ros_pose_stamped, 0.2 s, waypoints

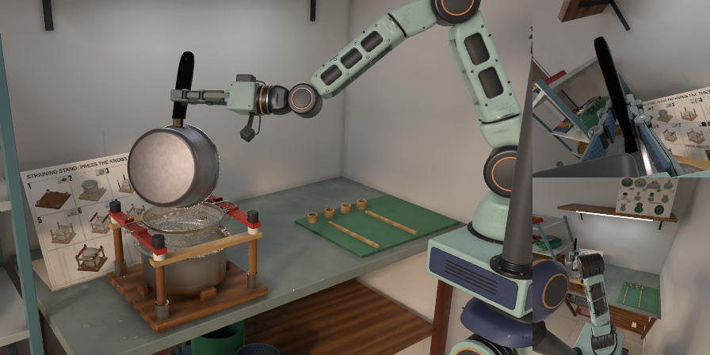R 550 490 1317, 79 62 -2, 58 -75 -33, 18. Base. Camera -587 1080 1551, 77 -56 -32, -58 -81 1
pose: {position: {x: 0.5500, y: 0.4903, z: 1.3168}, orientation: {x: -0.706, y: -0.118, z: -0.613, w: 0.335}}
gripper: {position: 0.0183}
base: {forward: 0.0000, left: 0.0000, turn_left: 0.000}

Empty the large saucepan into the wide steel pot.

pose: {position: {x: 0.5768, y: 0.4565, z: 1.3036}, orientation: {x: -0.710, y: -0.083, z: -0.597, w: 0.364}}
gripper: {position: 0.0000}
base: {forward: -0.0001, left: -0.0007, turn_left: 0.000}
